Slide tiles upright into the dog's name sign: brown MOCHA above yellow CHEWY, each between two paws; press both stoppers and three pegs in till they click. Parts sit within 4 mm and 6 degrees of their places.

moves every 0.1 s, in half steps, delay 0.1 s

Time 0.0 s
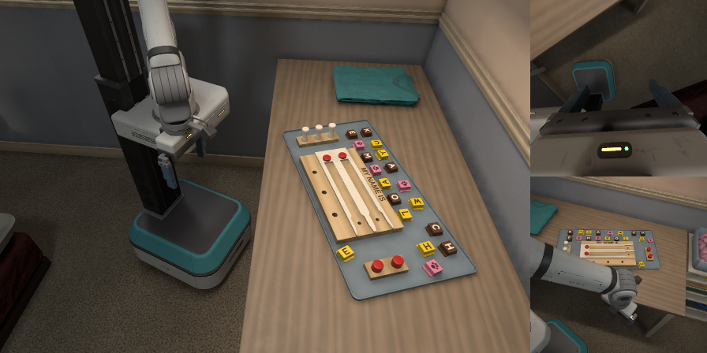C545 R452649403499600501455500411110e429542479

hold
B501500497
B502500491
B503500480
B505500466
R497500499 B508499454
B510499441
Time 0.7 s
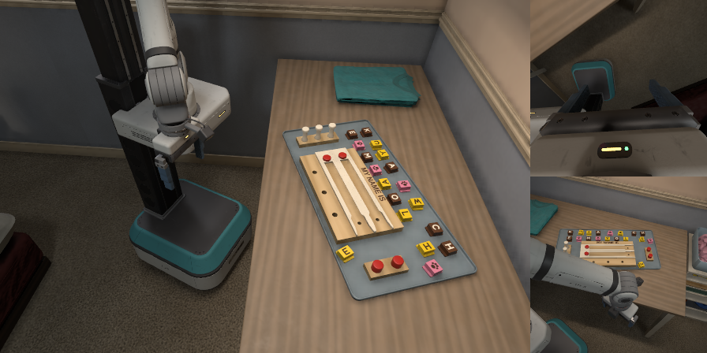C545 R450649401499600501453500412110e429542477

B512499430
R498500501 B513498417
B515498407
B515497399
R498498501 B516496392
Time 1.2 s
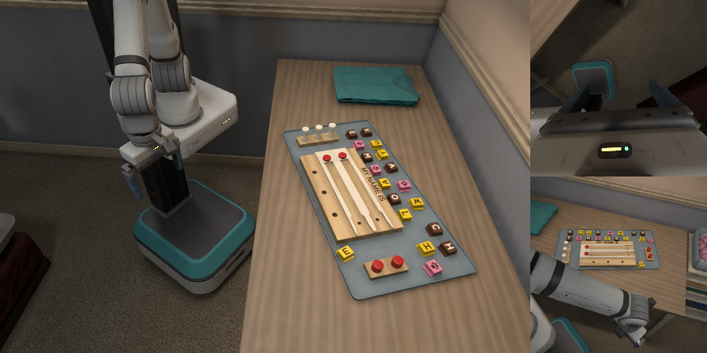C545 R434649393500600501438500421110e428542471

R497500499500502500500 B518494388
B519493384
B518494383
R501498502 B517493385
B517490390
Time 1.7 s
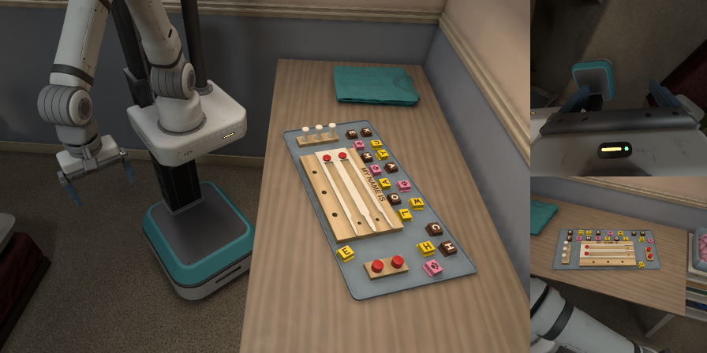C545 R405649386500600501417501444110e422542463

B519487398
B517489405
R504496505 B516488410
B516485422
B512487432
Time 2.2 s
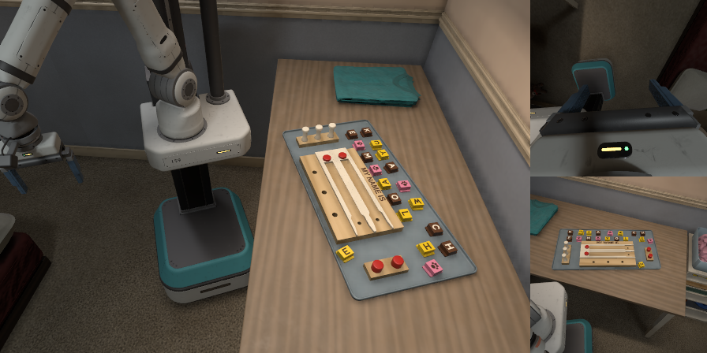C545 R373648390500600500404500473110e414542456

B509487439
R505494507 B509483454
B506483466
R504502498500498500500 B502485474
R505494507 B500483480
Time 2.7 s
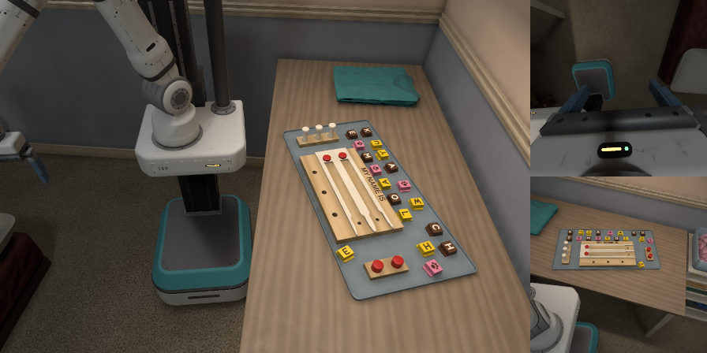C545 R354650394501600501400501493110e408542452

B498483487
B498483493
B499482502
R500500500 B501482514
B503482529
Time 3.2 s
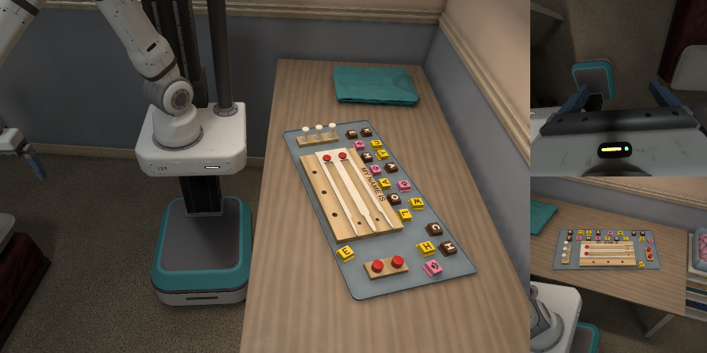C545 R353649396500600501400500495110e407542452

B505483546
R502498499 B506483564
B507484577
R502500499 B509484591
B511485601
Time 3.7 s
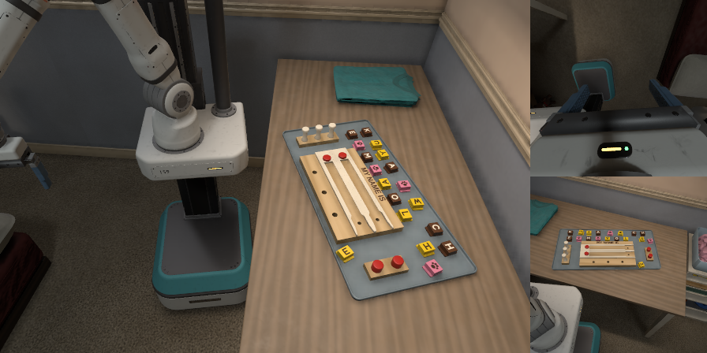C545 R360649386500600501401500487110e410542447

R503502497 B512486614
R502500499500498500500 B514487625
B515489634
B514489642
B514490647
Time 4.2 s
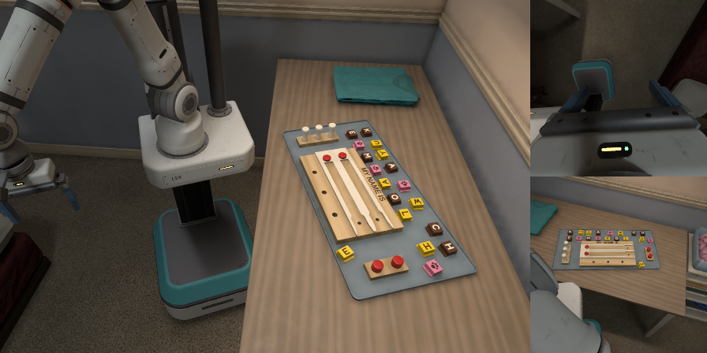C545 R385649367500600501406500466110e421542437

R501500502 B515494646
B515495647
B514495648
B517501639
B518503631
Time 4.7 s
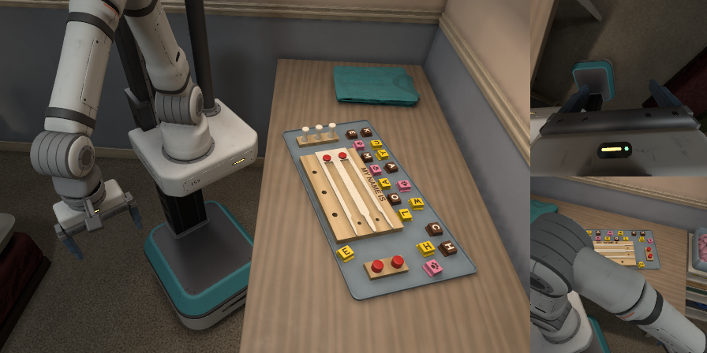C545 R424649351500600501422501437110e436542429

B514498623
B514502613
R501498502 B516507594
B513504587
R485500495 B513505581
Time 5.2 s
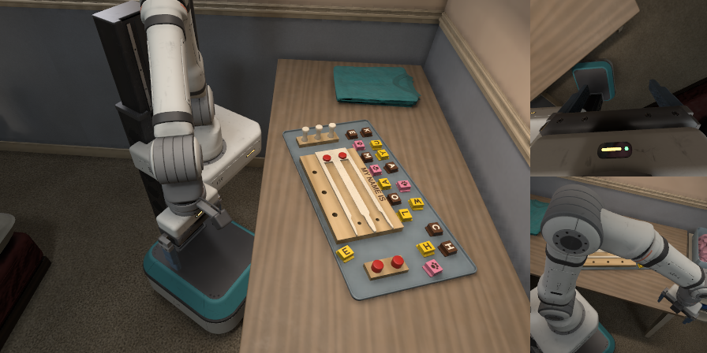C545 R470649350499600501446500416110e454542427

B514509565
R512500503 B509505554
B507506546
R493498499500502500500 B505509531
R506500504 B503508522
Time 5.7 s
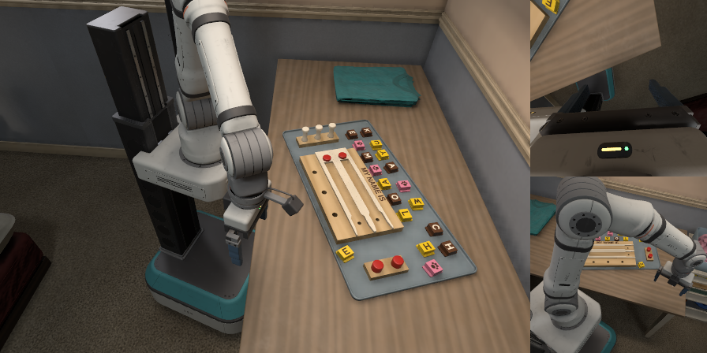C545 R492649354500600501463501407110e465542428

hold
R492500497
hold
hold
hold
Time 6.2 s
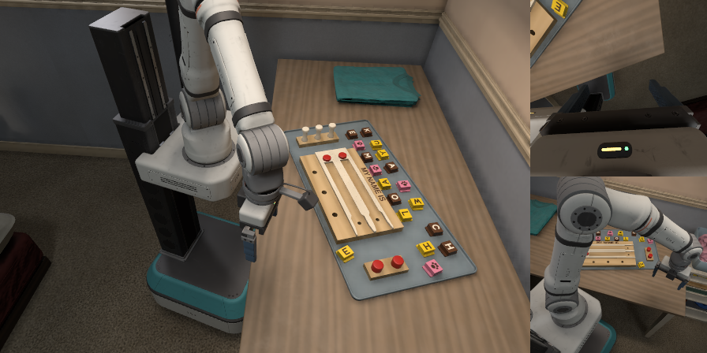C545 R498649355499600500465500406110e467542428

hold
hold
hold
hold
R502500506500502500460 B500500500
R508500514500504500460
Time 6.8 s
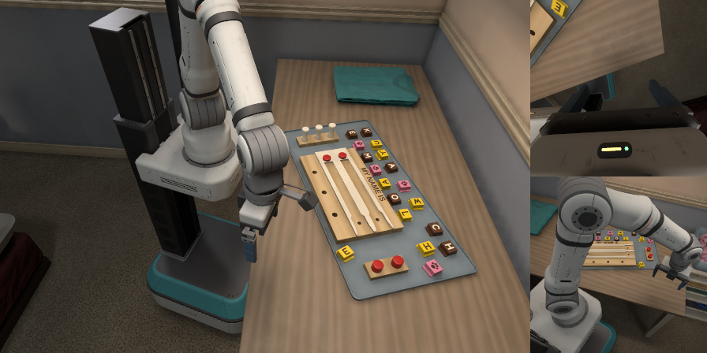C545 R498649355499600501465500406110e467542428

R524502536500508500460
R536504559500512500460
R550512583500518500460
R563520597500522500460
R567526606502524499460
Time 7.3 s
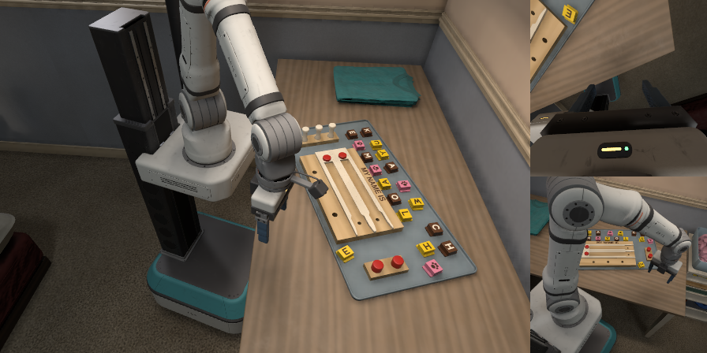C545 R505650366499600500457500410080e468541434

R567528608502524499500
R567530608502524499500
R569530607501524497500
R567530608501524497500
R567530608502524499500
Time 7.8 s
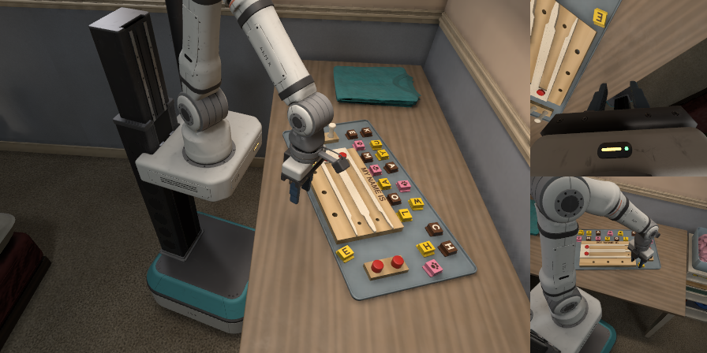C545 R521657393499600500439499421040e470539442

R568532610502524499500
R570532609502524499500
R568530610502524499500
R567530608502524499500
R567530608501524497500
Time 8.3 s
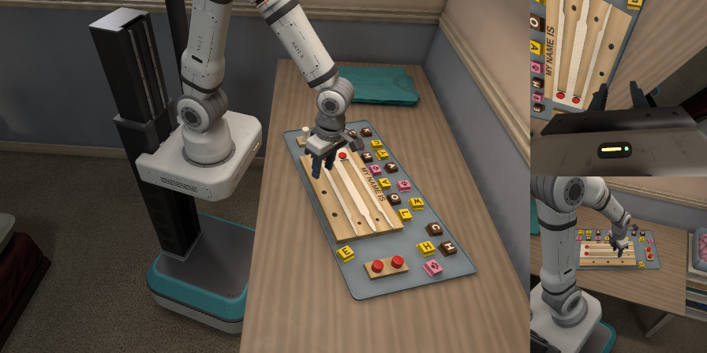C545 R538665420498600500424499435040e479541446

R568530610501524497500
R570530609502524499500
R570532609502524499500
R570532609504524498500
R568530610504524498500
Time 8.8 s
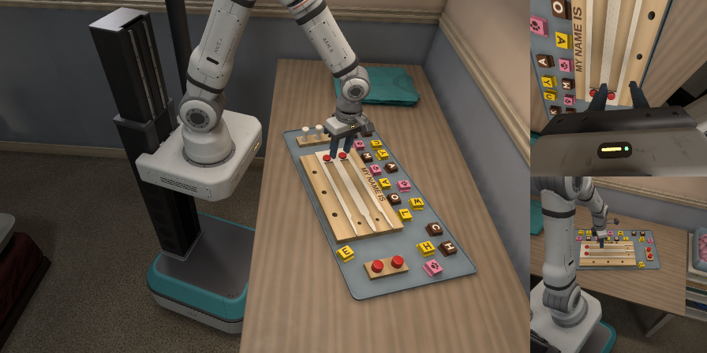C545 R555673446499600499412498452040e494545452

R567530608502524499500
R567532608502524499500
R567532608502524499500
R567530606502524499500
R559530592502520499500
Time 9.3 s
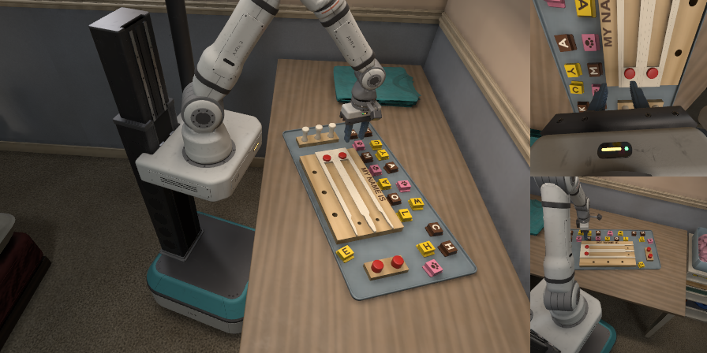C545 R572680473499600500404499472040e510554464

R549530575502516499500
R531528548502512499500
R518526527
R508518509
R503510503
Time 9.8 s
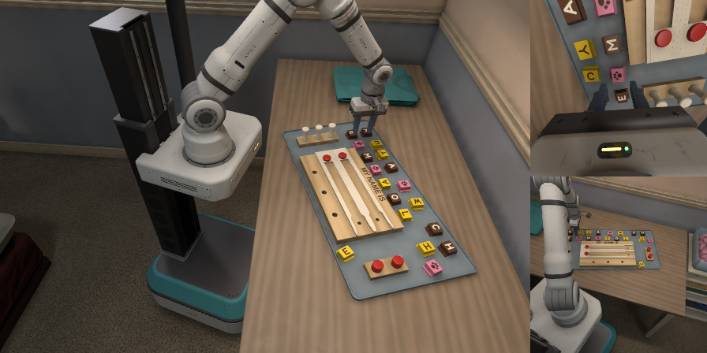C545 R583688490499600500401499484040e520563473

hold
hold
hold
R498504496
R498512494497500499500
R499526492
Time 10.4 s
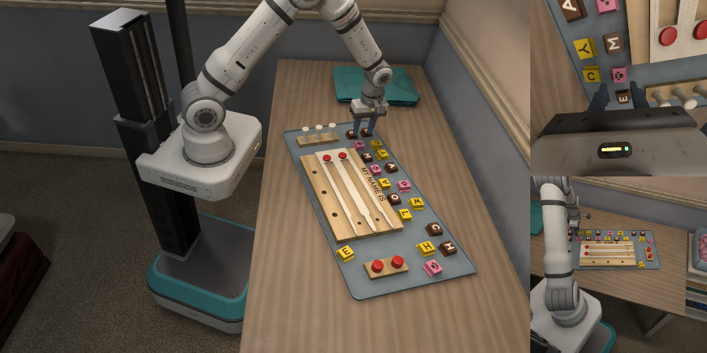C545 R583689490499600501401499484040e521564473

R500538494
R500546496
R499544498
R500534500
R500520500500500500479
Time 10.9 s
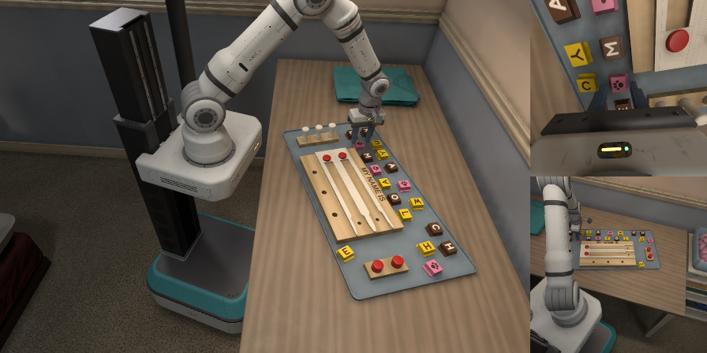C545 R583698489499600500401499484040e526568474

R500510500
hold
hold
hold
hold
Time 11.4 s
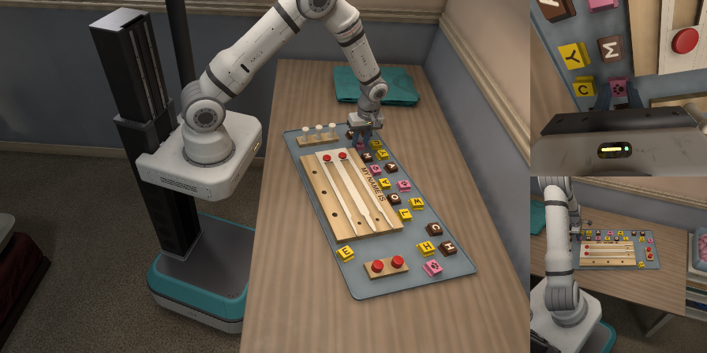C545 R583701489499600500401499484027e527570474

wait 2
R500490500500500500490
R500478496
R500456480
R499440457
R500446422
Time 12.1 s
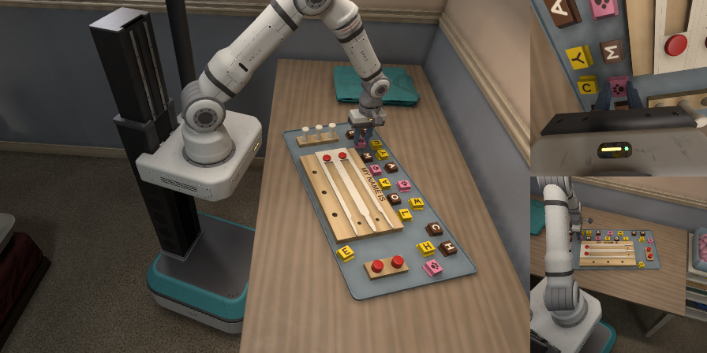C545 R583696486500600500401500484027e525567473

R501466393498498501500
R500486372498496501500
R501494365498496501500
R500498361500496500500
R501502358
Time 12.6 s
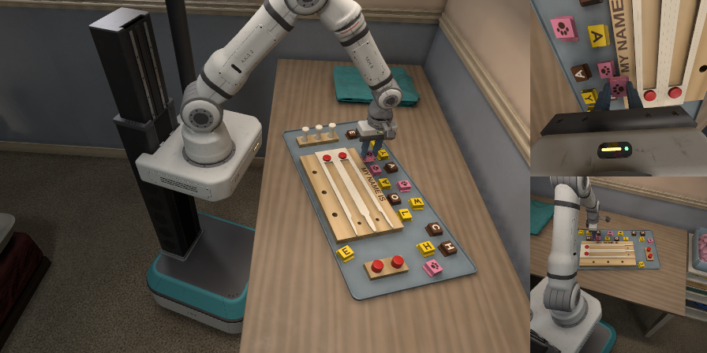C545 R583689458499600500402499482027e521562459

R501502358498496501500
R499500359
R500498361497496499500
R502500360
R502500360497496499500
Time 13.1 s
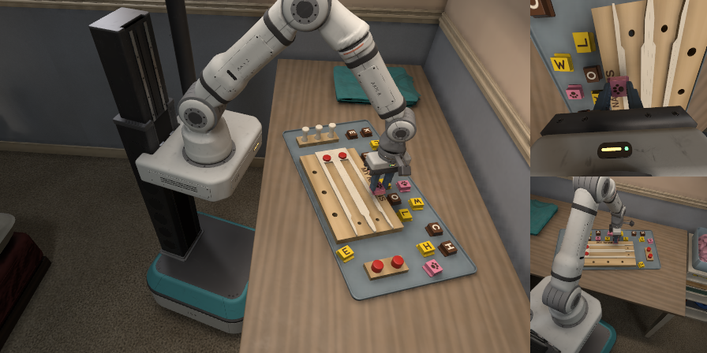C545 R583689422499600500402499479027e521563440

R501502365498496501500
R500506383
R499514405500498500500
R500516439
R499512468
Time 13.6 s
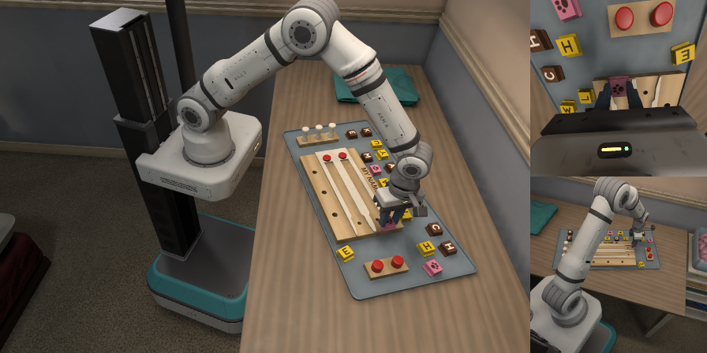C545 R583691393499600500403499477027e522569424

R502504488
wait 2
R498500501
hold
R500502500
R500504500
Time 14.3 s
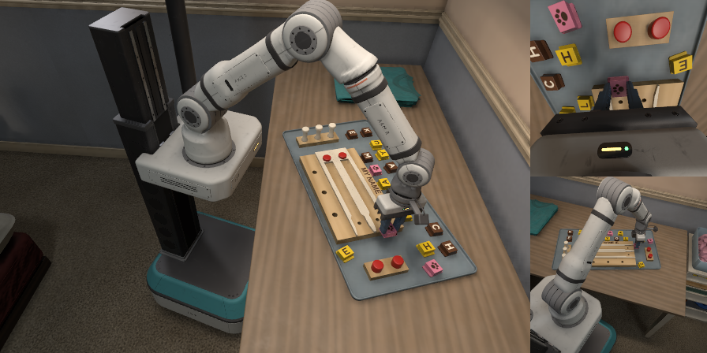C545 R583692391499600500403499476027e522571422

R499510507
R495516515
R494518526
R491514536
R490508543
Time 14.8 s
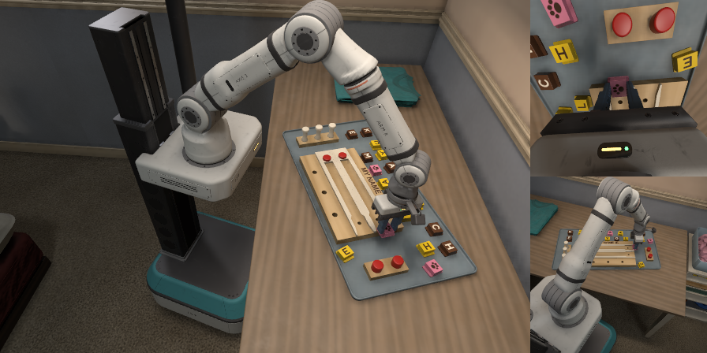C545 R582695393499600500403499477027e523571422

R487504547
R488504549503500501500
R488504549
R489502546
R490502543
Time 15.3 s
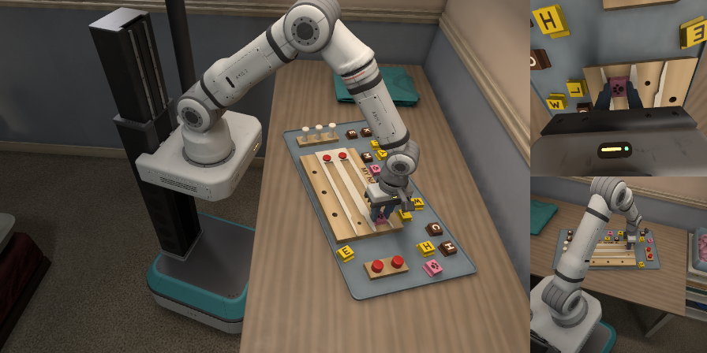C545 R579696404499600500403499477027e523568428

R492502534
R493500520
R498500510500500500512
R500500504
hold
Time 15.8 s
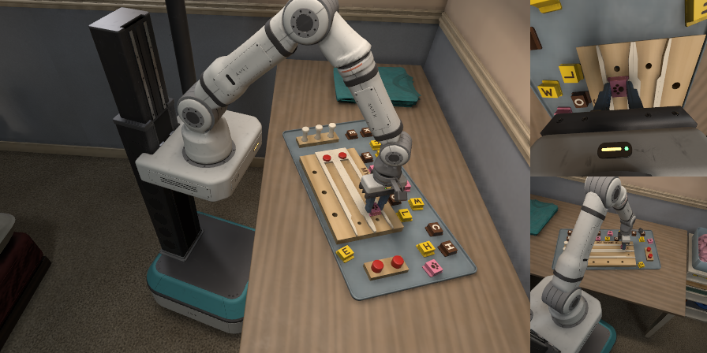C545 R578696412499600500403499477027e522566432

hold
hold
hold
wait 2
R500492500
R500482504
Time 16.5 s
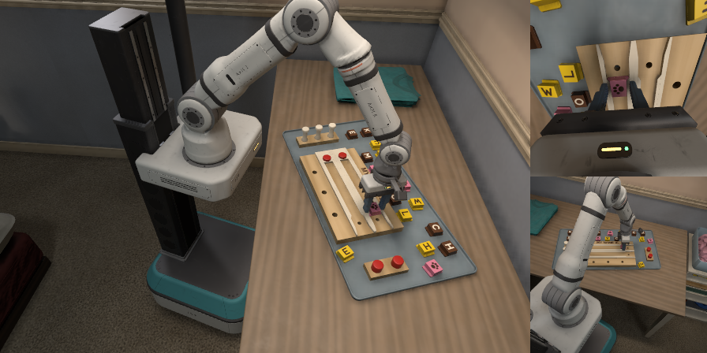C545 R578696412499600500403499477039e522566432

R501470519
R506468539
R511476567
R514490594
R517498612
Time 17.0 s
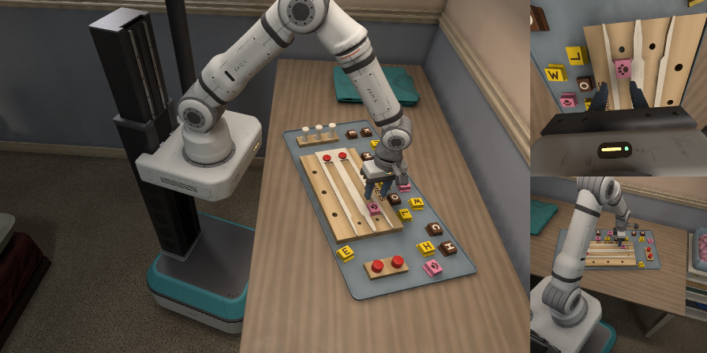C545 R579690421499600500403499477039e520563437

R518498620
R516500621
R517500623
R517502623
R518504619500498500500
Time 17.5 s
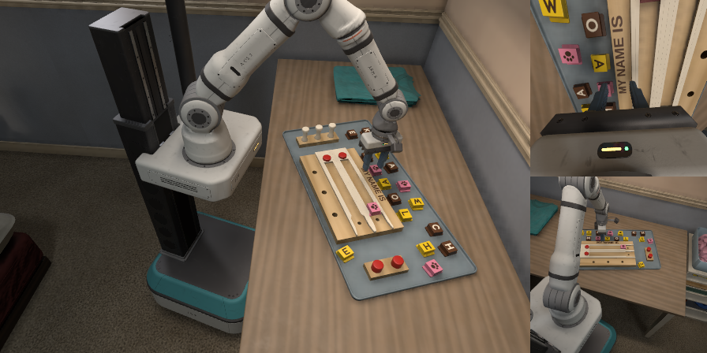C545 R584690452499600500403499477039e522562452

R516512604
R512520584
R507522553
R504516529
R502508510
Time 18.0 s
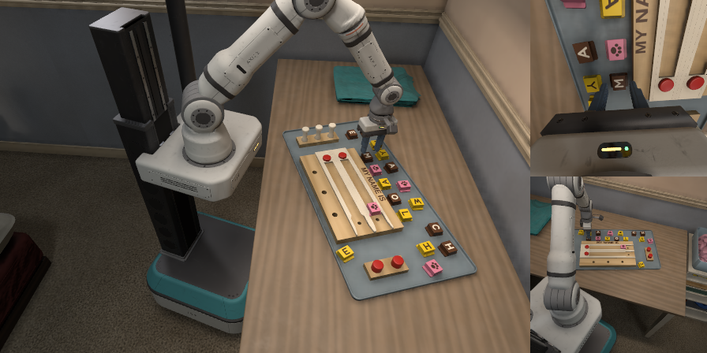C545 R587694473499600499403499476039e525566465

hold
hold
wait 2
R500504500
R500512500
R500524500
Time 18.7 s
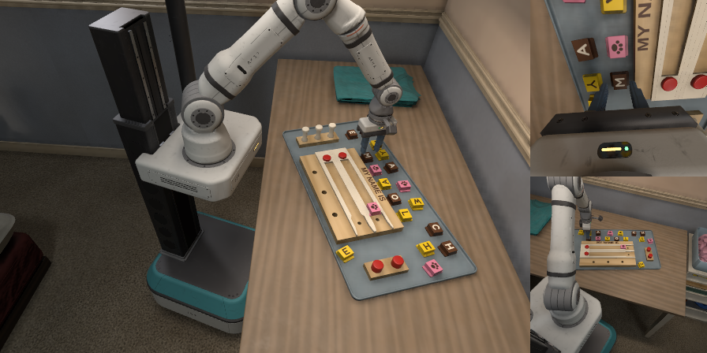C545 R587695473499600499403499476039e526567465

R500532500
R498528501
R500518500500500500480
R500508500
R500504500
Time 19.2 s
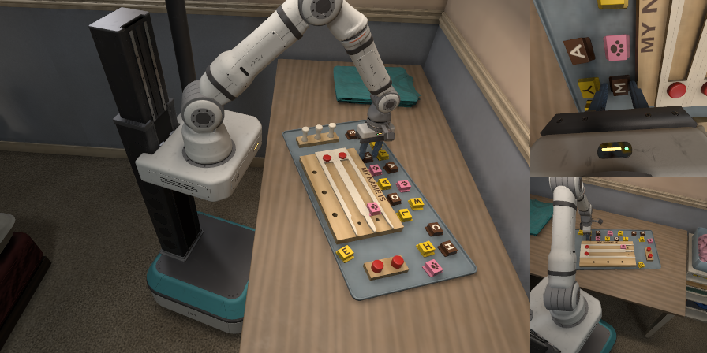C545 R587701473499600499403499476037e529570466

R500502500
hold
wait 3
R499492498
R498478494
R498452479
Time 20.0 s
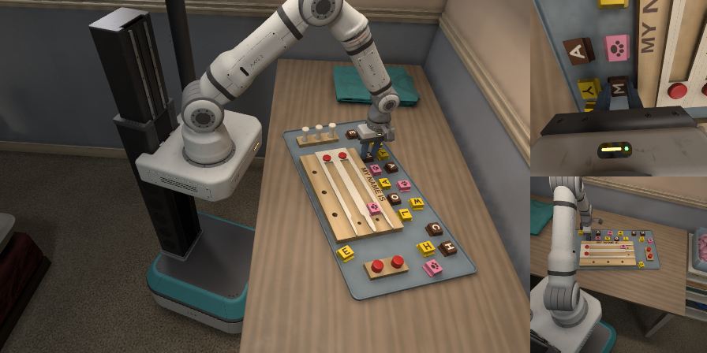C545 R587701473499600499403499476027e529570466

R498432460
R497432425
R495448396
R493472375
R493488366
